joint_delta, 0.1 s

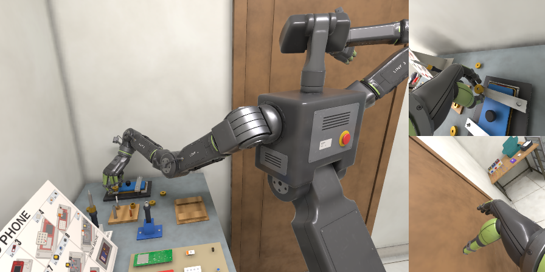R joints 34 144 30 141 -81 115 15, 217 -383 585, 82 -55 -15, -57 -80 -20, 96, tips 15 -12 123, 21 106 124, 4 106 125, -13 107 122, -28 104 102. L joints 50 22 1 49 -24 -104 90, 532 518 60, 0 0 -100, 40 -92 0, 28, tips 15 -25 124, 24 -68 125, 6 -68 126, -10 -40 66, -22 -39 59. Torso joints 433. Base. Camera -447 625 578, 83 -46 -32, -49 -87 -2

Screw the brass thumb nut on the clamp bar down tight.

L500505487500514498506499t500500500i500500500m500500500r500500500l500500500 B500500500
